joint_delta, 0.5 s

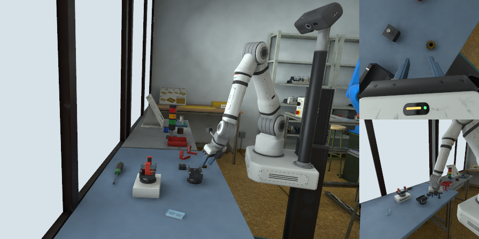R joints -48 26 138 -64 32 -32, 375 191 46, 37 -31 -88, -64 -76 0, 46. Torso joints 491. Base. Camera 295 1345 469, 19 -97 -18, -98 -20 6

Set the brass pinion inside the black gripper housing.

R534489511509503504500 B500500500
